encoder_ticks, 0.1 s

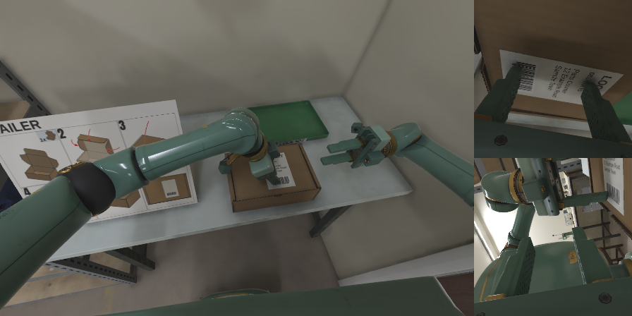R joints 31 54 -38 75 -65 108 -49, 413 -264 174, -12 99 -2, 0 -2 -100, 40. L joints 62 4 -76 85 81 -80 10, 434 -137 95, 8 -47 -88, 100 6 6, 63. Torso joints 354. Base. Camera 132 -7 581, 58 -6 -81, -10 -100 0
2403,2662,1617,2896,1307,3277,1488,40,2753,2090,1178,3014,2964,1135,2164,63,354,0,0,2048

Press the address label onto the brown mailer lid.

2404,2662,1617,2896,1307,3277,1488,40,2755,2091,1176,3018,2964,1129,2170,64,354,0,0,2048
